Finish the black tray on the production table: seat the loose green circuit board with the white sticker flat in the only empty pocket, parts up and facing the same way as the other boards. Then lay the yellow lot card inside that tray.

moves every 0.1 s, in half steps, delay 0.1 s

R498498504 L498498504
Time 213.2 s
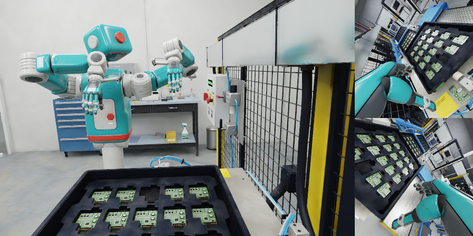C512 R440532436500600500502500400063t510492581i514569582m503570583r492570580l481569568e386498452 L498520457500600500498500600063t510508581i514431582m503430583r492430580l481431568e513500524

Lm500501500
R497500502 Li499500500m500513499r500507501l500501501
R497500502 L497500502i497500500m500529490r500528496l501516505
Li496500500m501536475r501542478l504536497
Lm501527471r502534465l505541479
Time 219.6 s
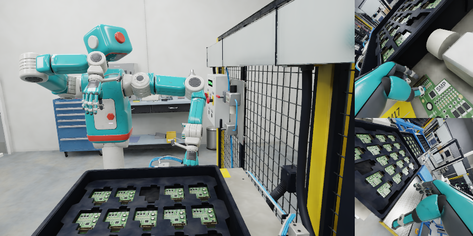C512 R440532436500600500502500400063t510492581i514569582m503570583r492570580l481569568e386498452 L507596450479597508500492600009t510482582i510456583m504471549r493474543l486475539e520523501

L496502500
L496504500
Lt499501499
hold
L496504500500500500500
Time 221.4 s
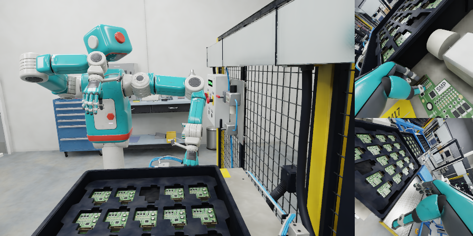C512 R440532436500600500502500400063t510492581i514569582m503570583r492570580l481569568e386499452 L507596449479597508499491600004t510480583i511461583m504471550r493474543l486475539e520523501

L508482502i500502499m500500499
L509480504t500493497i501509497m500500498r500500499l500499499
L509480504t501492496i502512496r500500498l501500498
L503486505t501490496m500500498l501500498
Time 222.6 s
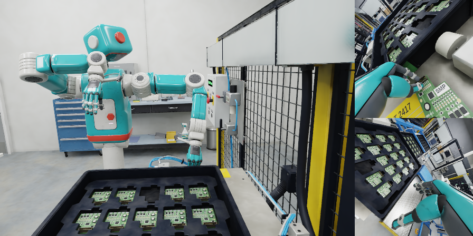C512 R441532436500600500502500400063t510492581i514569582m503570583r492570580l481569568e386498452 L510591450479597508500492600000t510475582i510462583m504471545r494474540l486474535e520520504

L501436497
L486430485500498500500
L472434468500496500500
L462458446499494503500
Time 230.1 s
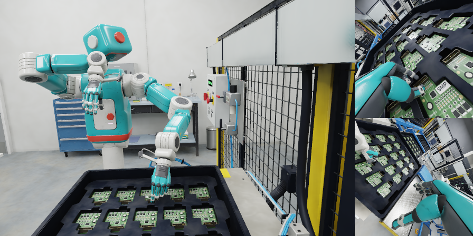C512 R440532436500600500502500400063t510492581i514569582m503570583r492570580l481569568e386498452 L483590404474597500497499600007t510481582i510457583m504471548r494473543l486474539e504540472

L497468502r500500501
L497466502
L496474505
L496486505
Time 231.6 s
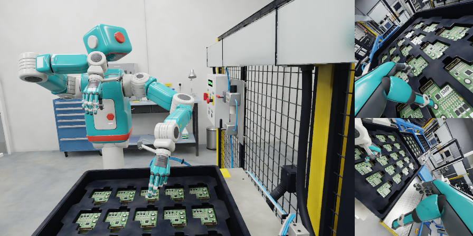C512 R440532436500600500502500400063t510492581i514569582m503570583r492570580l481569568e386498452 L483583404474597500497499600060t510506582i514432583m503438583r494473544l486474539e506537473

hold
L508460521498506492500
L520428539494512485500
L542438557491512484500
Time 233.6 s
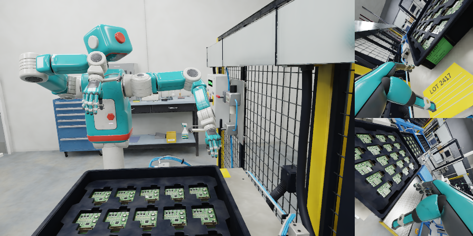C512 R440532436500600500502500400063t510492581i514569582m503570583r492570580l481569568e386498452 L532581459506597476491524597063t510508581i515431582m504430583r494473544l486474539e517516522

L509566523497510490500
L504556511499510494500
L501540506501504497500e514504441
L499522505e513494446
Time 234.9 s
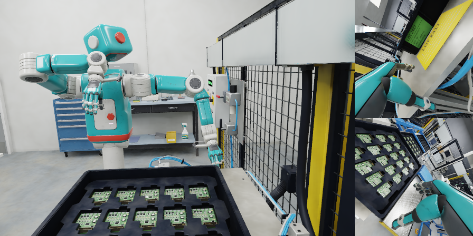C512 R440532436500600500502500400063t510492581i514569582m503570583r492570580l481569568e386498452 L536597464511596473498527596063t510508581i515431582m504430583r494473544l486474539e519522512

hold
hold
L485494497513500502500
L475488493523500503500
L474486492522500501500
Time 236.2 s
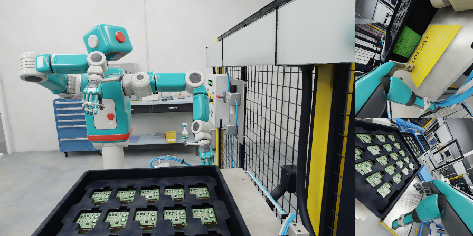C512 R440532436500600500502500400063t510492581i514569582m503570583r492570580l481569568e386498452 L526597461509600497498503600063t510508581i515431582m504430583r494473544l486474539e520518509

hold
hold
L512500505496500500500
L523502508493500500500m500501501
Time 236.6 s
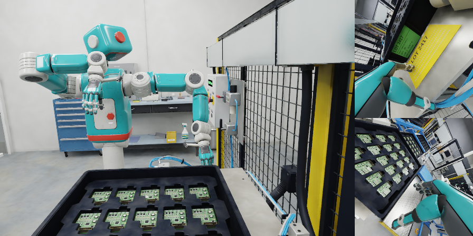C512 R440532436500600500502500400063t510492581i514569582m503570583r492570580l481569568e386498452 L526597461509600496498504600063t510508581i515430582m504430582r494473544l486474539e520518508

L532504511493500500500
L537502516493500500500
L540504516493500500500
L540504514493500500500m500502500
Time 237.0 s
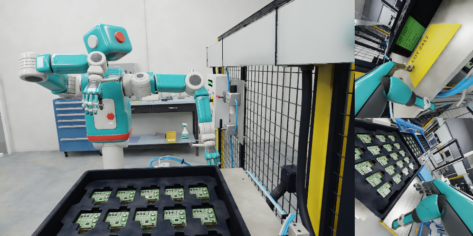C512 R440532436500600500502500400063t510492581i514569582m503570583r492570580l481569568e386498452 L533598462509599490498510600063t510508581i516430582m504429583r494473544l486474539e520520509

L540504514493500500500
L541504515493500500500m500503500
L541504515493498500500
L541502515491498501500
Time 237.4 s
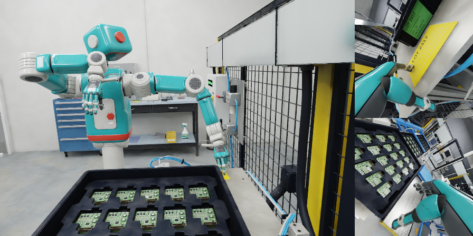C512 R440532436500600500502500400063t510492581i514569582m503570583r492570580l481569568e386498452 L542598465509598485498516599063t510508581i516430582m504429582r494473544l486474539e520522506

L537502520490500499500m500503501
L532502528492500498500
L523502535
L514500540
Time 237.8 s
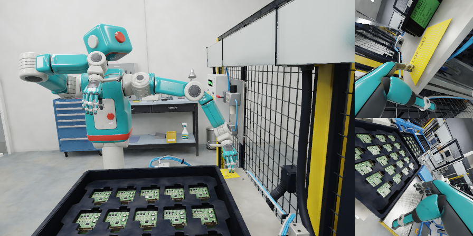C512 R440532436500600500502500400063t510492581i514569582m503570583r492570580l481569568e386498452 L551599469509597478498522598063t510508581i516430582m504430583r494473544l486474539e519528502

L510500538
L505500529
L501500518
hold
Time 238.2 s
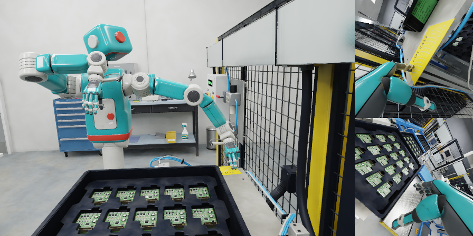C512 R440532436500600500502500400063t510492581i514569582m503570583r492570580l481569568e386498452 L554599476509597477498523597063t510508581i516430582m504429583r494473544l486474539e519530502

hold
L497500502500500500500i500502501
Lm499504501
hold
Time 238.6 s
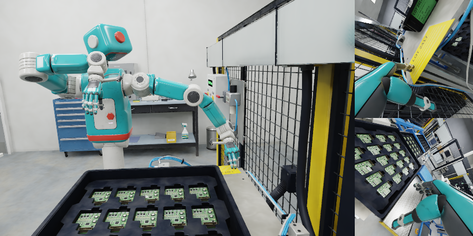C512 R440532436500600500502500400063t510492581i514569582m503570583r492570580l481569568e386498452 L554599476509597477498523597063t510508581i516430582m504429583r494473544l486474539e518530503

L499500503m500505501
L500500504502502499500
L500502507502506499500
L501502509500506500500
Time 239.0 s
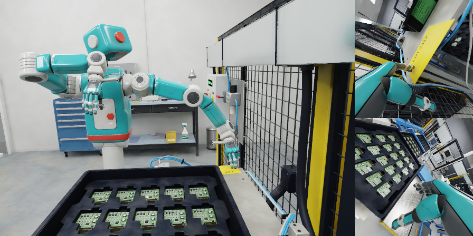C512 R440532436500600500502500400063t510492581i514569582m503570583r492570580l481569568e386498452 L554599477508597478500522597063t510508581i516431582m504430583r494473544l486474539e518531502

L500502507500506500500
hold
L499500503m500505501e501504506
hold
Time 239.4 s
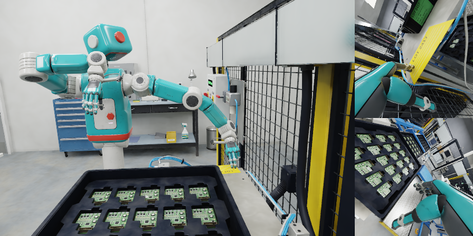C512 R440532436500600500502500400063t510492581i514569582m503570583r492570580l481569568e386498452 L554599478507597477503523597063t510508581i515431582m504430583r494473544l486474539e518534502

hold
hold
Lm500505501
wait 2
L496496505495500499500t500493501i500504500m500509500
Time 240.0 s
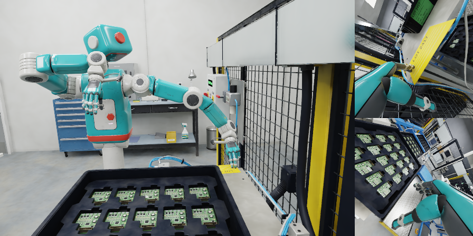C512 R440532436500600500502500400063t510492581i514569582m503570583r492570580l481569568e386498452 L555599478507597477503523597063t510508581i516431582m504430583r494473544l486474539e518533503

L494492506487498498500t500485501i500511500m500513500
L488492503480496498500i500512500m500511500
L479494500474494499500t500489500i500511500m500511500
L475494501471492498500t500496500i500506500m500505500
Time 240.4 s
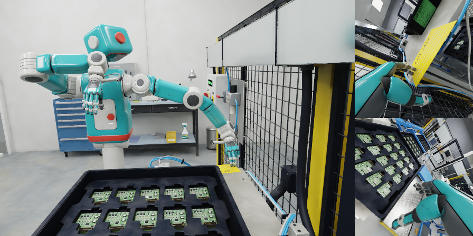C512 R441532436500600500502500400063t510492581i514569582m503570583r492570580l481569568e386498452 L554598478508595469502531595045t510496582i516441583m504442583r494473544l486474539e518533504

L475494501470490496500t500496500i500505500m500504500
L474494499470490496500t501487498i500505500m500504499r500500499
L474496499471492498500t500498500i500502500m500502500r500501500
L476498498471492498500t501486497i499508499m500508498r500500499
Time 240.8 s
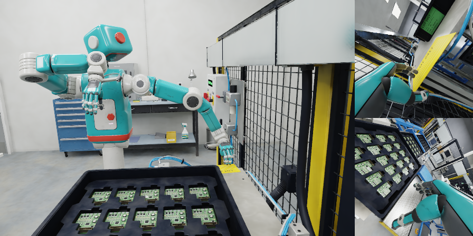C512 R440532436500600500502500400063t510492581i514569582m503570583r492570580l481569568e386498452 L549597477512586450497551586031t510489582i516448583m504448583r494473544l486474539e518535505

L476500495471492498500t500505500i500499500m500499500r500500501
L478506490473494497500
L482508485477498497500t499508501
L489506488487500498500
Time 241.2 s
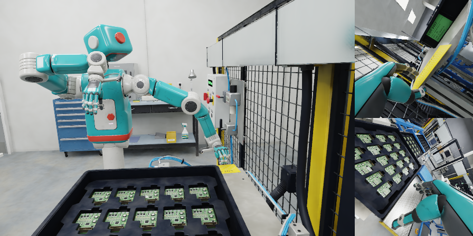C512 R440532436500600500502500400063t510492581i514569582m503570583r492570580l481569568e386498452 L545597475516573434493568573025t510486581i515450583m504450582r494473544l486474539e515540505

hold
L498498501
Lr500500499
hold
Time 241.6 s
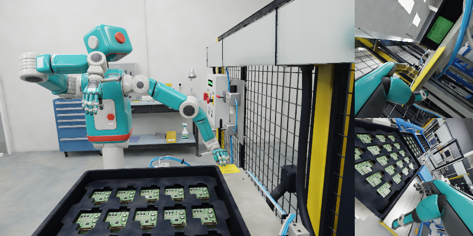C512 R440532436500600500502500400063t510492581i514569582m503570583r492570580l481569568e386498452 L544598473517569430494572569031t510489582i515449583m504449582r494473544l486474539e514543505

hold
L498496497t500495500i500505500m500504500
L498496492
Lt500495500i500505500m500504500
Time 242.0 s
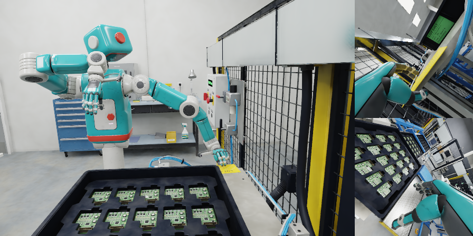C512 R440532436500600500502500400063t510492581i514569582m503570583r492570580l481569568e386498452 L544598472517569430494572569027t510487582i516451583m504451582r494473543l486474539e514543505

Lt500496500i500505500m500504500
Lt500496500i500505500m500504500
Lt500496500i500505500m500504500
Lt500496500i500505500m500504500
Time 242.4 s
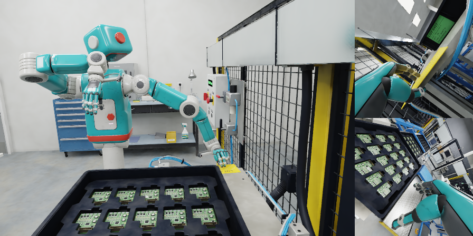C512 R440532436500600500502500400063t510492581i514569582m503570583r492570580l481569568e386498452 L544598472517569430494572569016t510482582i516457583m504456582r494473543l486474539e514543505

Lt500496500i500505500m500504500
Lt500496500i500505500m500504500
Lt500501500i500501500m500505500
Lt500501500m500505500
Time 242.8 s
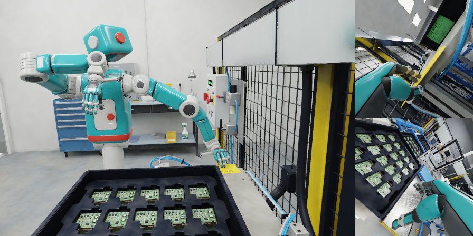C512 R440532436500600500502500400063t510492581i514569582m503570583r492570580l481569568e386498452 L544598472517569430494572569009t510479582i516461584m504460583r494473543l486474539e514543505

Lm500503500
Lt501491498i499505499m500501499
Lt501487497i499507498m500503498r500500499l501500499
Lt501489497i499507498m500504497r500500498l501500498
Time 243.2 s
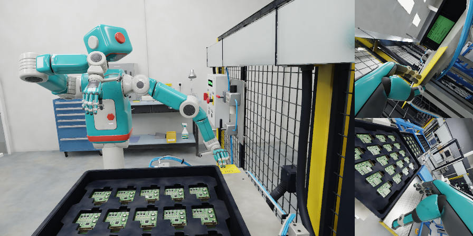C512 R440532436500600500502500400063t510492581i514569582m503570583r492570580l481569568e386498452 L544598472517569430494572569008t510479582i516462583m504461583r494473543l486474539e514543505

Li499509497m500506497
Lt500491497i498510496m500507496r500500498
L497496502t500490497r500500498l500500498
L497492502t500488496i497510496
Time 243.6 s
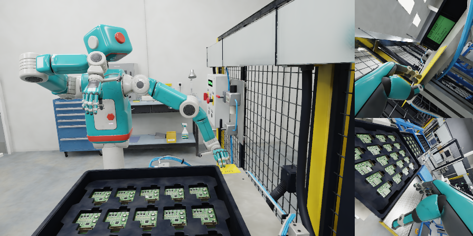C512 R440532436500600500502500400063t510492581i514569582m503570583r492570580l481569568e386498452 L544598472517569430494572569005t511478582i516462583m505462582r494474541l486474537e514543505

L497486502
L497482502501502502500m499505498r500500498l500500499
L497478502
L497474502
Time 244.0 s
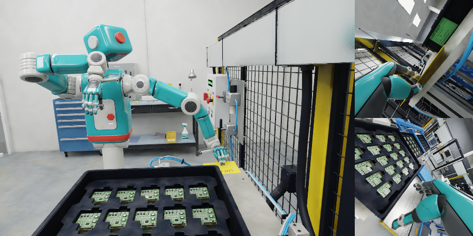C512 R440532436500600500502500400063t510492581i514569582m503570583r492570580l481569568e386498452 L544595472516569430494572569001t510475581i515464583m504464581r494474539l486474535e516540505

L494466501498502501500
L490456499499502503500
L484448496499502503500
L480442493499504503500
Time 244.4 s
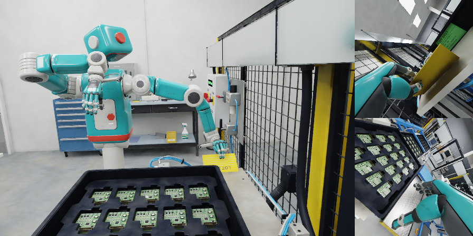C512 R441532436500600500502500400063t510492581i514569582m503570583r492570580l481569568e386498452 L543587472514570430493572569000t509474581i515466582m504465581r494474538l486474535e518531505

L477438488
L473438481499504503500
L475450480
L479466484
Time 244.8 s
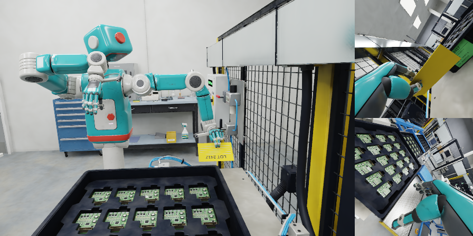C512 R440532436500600500502500400063t510492581i514569582m503570583r492570580l481569568e386498452 L538575468512570429494572569000t509474581i515466582m504465581r494474538l486474535e520516508

L489482493498502501500
Lt502491497i499507497m500503499r500499499l500499499
L497498502
hold
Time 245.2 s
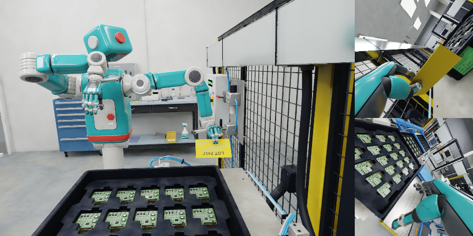C512 R440532436500600500502500400063t510492581i514569582m503570583r492570580l481569568e386498452 L536572466511569429494572569000t509474581i515466582m504464581r494473538l486474534e519512509

Li499507497m499505498
L497498502
L492492493
L483484482t503490496r499499499l500499500
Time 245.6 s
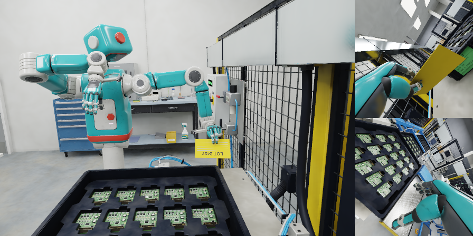C512 R440532436500600500502500400063t510492581i514569582m503570583r492570580l481569568e386498452 L536571466511569429494572569000t509474581i516467582m503465582r494473537l486473534e519512509

L470474469e495478512
L462466455
L460472435502504499500
L460484419503508501500
